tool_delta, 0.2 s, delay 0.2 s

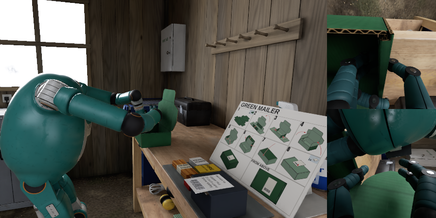R -65 251 1314, -11 19 98, -6 -98 18, 63, tips 0 -36 145, 12 44 146, -12 44 147. L -113 347 1291, 23 97 11, -29 -4 96, 5, tips 0 9 144, 12 -14 146, -12 -13 145. Base. Camera 375, 0 16 99, 100 -1 0

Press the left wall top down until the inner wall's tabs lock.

R500494502500500500520t500479499i500500500m500501500 L501499502500500500495t500494497i500502499m500504499 B500500500
